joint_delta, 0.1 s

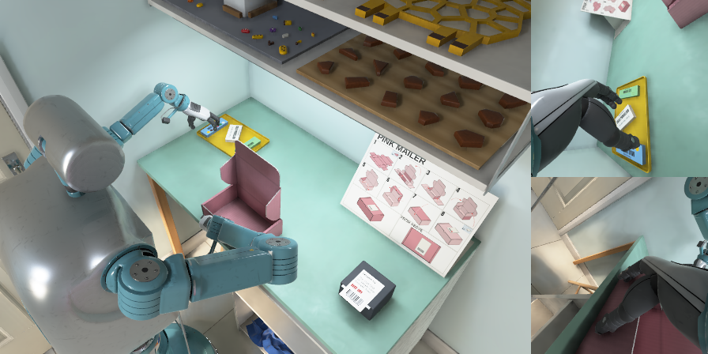R joints 78 21 -117 106 25 -30 18, 383 35 833, 40 4 -91, -12 99 -1, 93, tips 16 -8 124, 21 97 127, 4 102 125. L joints 45 37 -11 68 54 -70 -56, 610 419 938, 21 23 -95, -72 70 1, 72, tips 15 -3 124, 21 -90 126, 4 -90 125. Torso joints 348. Base. Camera -10 -699 1962, 44 53 -73, 75 -66 -3

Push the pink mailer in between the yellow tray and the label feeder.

R500500500500500500500501t500499500i500504498m500500500 Lt500499500i500500500m500500500 B506502497
